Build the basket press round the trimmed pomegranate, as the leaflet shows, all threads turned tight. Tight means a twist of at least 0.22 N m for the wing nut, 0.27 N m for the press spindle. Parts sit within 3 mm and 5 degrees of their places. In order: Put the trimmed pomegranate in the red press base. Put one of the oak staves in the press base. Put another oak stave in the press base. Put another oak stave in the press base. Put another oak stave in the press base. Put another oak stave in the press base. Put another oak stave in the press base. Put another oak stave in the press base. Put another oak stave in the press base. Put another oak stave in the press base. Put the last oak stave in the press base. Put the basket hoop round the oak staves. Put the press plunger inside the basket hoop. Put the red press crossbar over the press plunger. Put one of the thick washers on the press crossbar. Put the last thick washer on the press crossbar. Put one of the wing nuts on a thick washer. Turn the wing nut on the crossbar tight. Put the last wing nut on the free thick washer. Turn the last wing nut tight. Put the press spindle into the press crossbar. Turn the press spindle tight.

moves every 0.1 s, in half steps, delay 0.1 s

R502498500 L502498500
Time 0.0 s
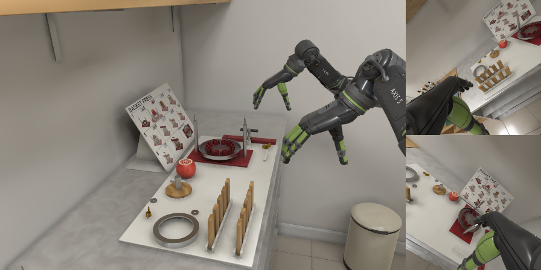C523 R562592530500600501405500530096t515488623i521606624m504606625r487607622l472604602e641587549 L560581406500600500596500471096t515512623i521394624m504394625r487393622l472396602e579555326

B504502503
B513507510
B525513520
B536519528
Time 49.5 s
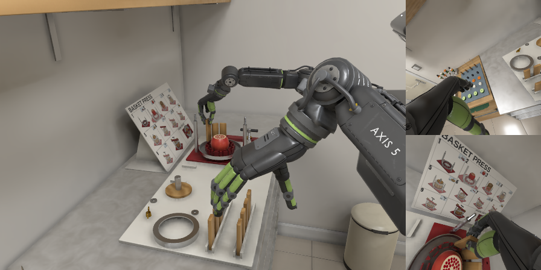C523 R503616564502600501420501561005t515535625i525554626m507555625r490542556l478541551e598573542 L520576359500600501600500491096t515512623i521394624m504394625r487393622l472396602e570560291

hold
R504498499498508500500
R506498499498514502500
R504500499
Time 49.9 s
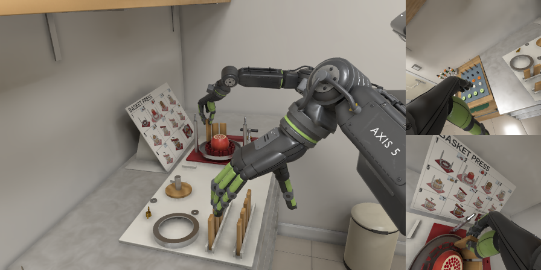C523 R503616564501600500423501564005t515535625i525554626m507555625r490542556l478541551e598573542 L520576359500600501600500491096t515512623i521394624m504394625r487393622l472396602e570560291

R504504499500504500500
R504510499
R502516498
R502518498
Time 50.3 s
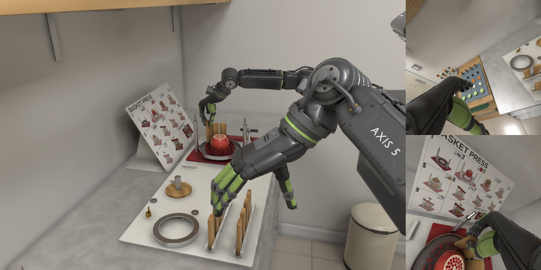C523 R504618564501600500425500566005t515535625i525554626m507555625r490542556l478541551e598573542 L520576359500600501600500491096t515512623i521394624m504394625r487393622l472396602e570560291

R502516498
R502518500
R502516500
R502508498
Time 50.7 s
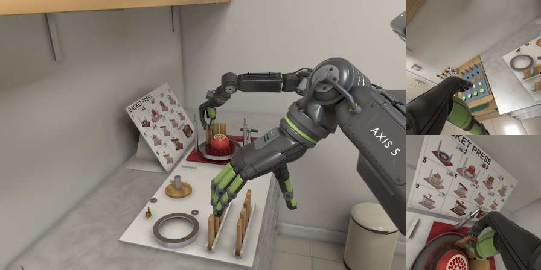C523 R504623565501600500425501566005t515535625i525554626m507555625r490542556l478541551e598574542 L520576359500600501600500491096t515512623i521394624m504394625r487393622l472396602e570560291

hold
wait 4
R502500500
hold
hold
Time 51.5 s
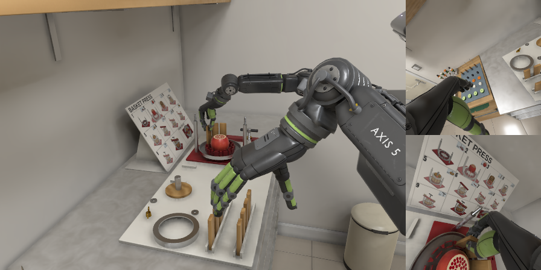C523 R504624564501600500425500566005t515535625i525553626m507555625r490542556l478541551e598575542 L520576359500600501600500491096t515512623i521394624m504394625r487393622l472396602e570560291

Rt503514496i497491497m499494498
Rt501505499i499497499m500498499
Rt500499500i500501500m500501500
Rt500497500i500503500m500503500
Rt500495500i500505500m500505500
Rt500495499i500509499m500506499r500500503l500500503
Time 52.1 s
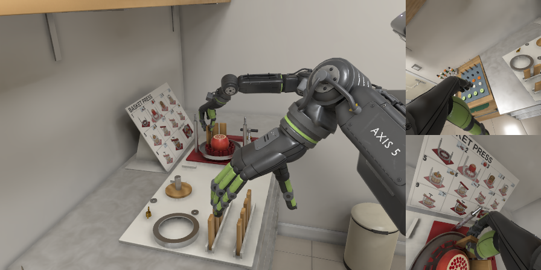C523 R504624564501600500425501566010t515532625i524556626m507558625r490542556l478541551e598575542 L520576359500600501600500491096t515512623i521394624m504394625r487393622l472396602e570560291

Rt500499500i500506500m500504500r500499504l500499503
Rt500502500i500503500r500498507l501498506
R502494498r500499504
R502482498m499500500r500500503l500500503
